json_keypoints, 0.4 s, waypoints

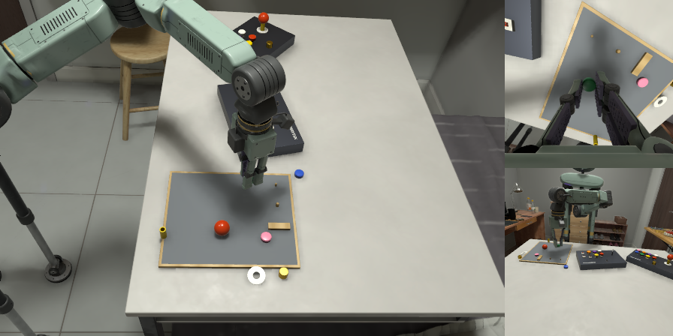R 758 -128 79, 0 -1 -100, 37 -93 1, 20. Camera 649 -707 789, 13 64 -76, 99 -11 7
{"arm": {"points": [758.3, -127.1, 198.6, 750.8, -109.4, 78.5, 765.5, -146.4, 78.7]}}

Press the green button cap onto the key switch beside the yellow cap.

{"arm": {"points": [813.0, -1.5, 204.9, 801.8, 8.7, 84.9, 823.8, -12.1, 84.9]}}
